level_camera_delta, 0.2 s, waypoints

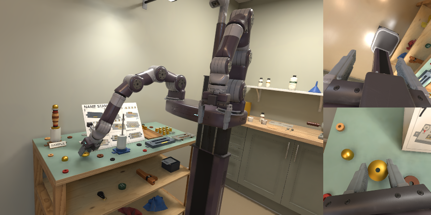R -384 461 956, -53 78 33, 51 -1 86, 44. L 221 170 708, 1 100 1, -81 0 59, 94. Base. Camera 1363, 2 18 98, 100 -10 0

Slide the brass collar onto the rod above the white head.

R517465522501502494490 L500500500500500500500 B500500500
